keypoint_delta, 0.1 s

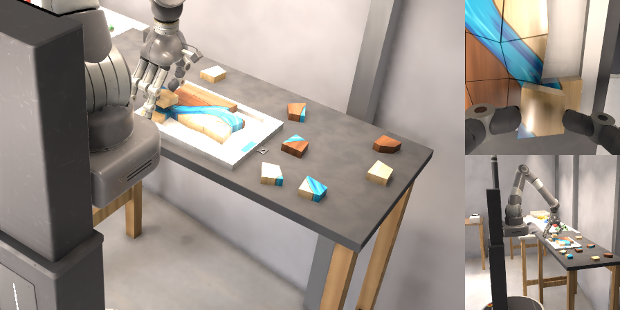R -96 856 1402, -1 100 1, -58 0 -81, 40, tips 0 -33 158, 30 95 176, 0 30 160, -30 95 176. Base. Camera 926, 5 59 81, 100 -9 0

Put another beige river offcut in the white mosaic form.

R519502462492501486508501510t500506497i500501499m500489496r500500500 B500500500
